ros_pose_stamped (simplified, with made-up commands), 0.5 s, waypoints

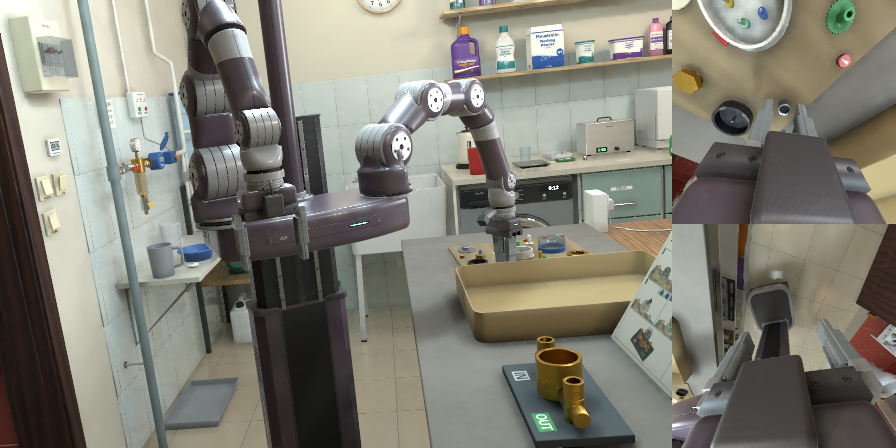R 310 -159 1133, 0 0 -100, 0 -100 0, 94. L -77 598 898, 0 0 -100, 99 12 0, 32. Base. Camera 1348 -427 1394, -92 34 -20, 37 92 -11
right_pose: {position: {x: 0.3095, y: -0.1590, z: 1.1332}, orientation: {x: 1.000, y: 0.000, z: 0.000, w: 0.001}}
right_gripper: {position: 0.0940}
left_pose: {position: {x: -0.0775, y: 0.5984, z: 0.8978}, orientation: {x: 0.664, y: 0.748, z: 0.001, w: 0.001}}
left_gripper: {position: 0.0319}
base: {forward: 0.0000, left: 0.0000, turn_left: 0.000}

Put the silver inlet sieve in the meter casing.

right_pose: {position: {x: 0.3096, y: -0.1594, z: 1.1331}, orientation: {x: 1.000, y: 0.000, z: -0.001, w: 0.000}}
left_pose: {position: {x: -0.0767, y: 0.5981, z: 0.8915}, orientation: {x: 0.664, y: 0.748, z: 0.001, w: 0.000}}
base: {forward: -0.0001, left: -0.0001, turn_left: 0.000}
